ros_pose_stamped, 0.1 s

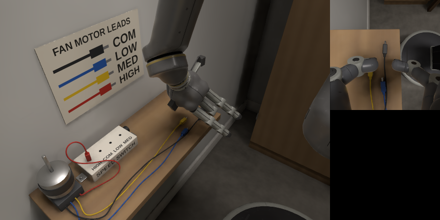R 450 43 916, 0 -53 -85, -100 2 -1, 23, tips 0 -24 158, 30 123 159, 0 22 160, -30 125 157. Camera 146 535 1399, 51 -57 -65, -76 -65 -3
pose: {position: {x: 0.4496, y: 0.0432, z: 0.9162}, orientation: {x: 0.673, y: -0.687, z: 0.195, w: 0.193}}
gripper: {position: 0.0231}
thumb: {thumb_x: 0.0000, thumb_y: -0.0241, thumb_z: 0.1578}
index: {index_x: 0.0303, index_y: 0.1227, index_z: 0.1589}
middle: {middle_x: 0.0000, middle_y: 0.0223, middle_z: 0.1600}
ring: {ring_x: -0.0303, ring_y: 0.1247, ring_z: 0.1570}

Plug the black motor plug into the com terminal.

pose: {position: {x: 0.4485, y: 0.0411, z: 0.9124}, orientation: {x: 0.671, y: -0.679, z: 0.212, w: 0.212}}
gripper: {position: 0.0234}
thumb: {thumb_x: 0.0000, thumb_y: -0.0239, thumb_z: 0.1578}
index: {index_x: 0.0303, index_y: 0.1248, index_z: 0.1568}
middle: {middle_x: 0.0000, middle_y: 0.0222, middle_z: 0.1600}
ring: {ring_x: -0.0303, ring_y: 0.1253, ring_z: 0.1562}
